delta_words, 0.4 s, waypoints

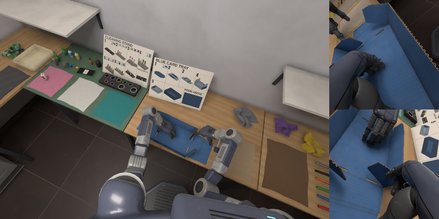R 289 934 335, 0 100 0, -79 0 61, 70, tips 15 -12 123, 16 101 125, 6 44 75, -10 40 66, -22 39 60. L 52 988 380, 2 100 0, -92 2 40, 91, tips 15 6 124, 21 -99 126, 4 -100 125, -12 -100 122, -28 -99 105. Base. Camera 1004, 4 86 50, 100 -5 0

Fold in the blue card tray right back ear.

R left 10 down 1 away 12 tipaway 0 open 3t500500500i500508497m500500500r500500500l500500500 L down 16 near 1 tipleft 1 close 15t499489502i500500500m498504502r500500500l500499499
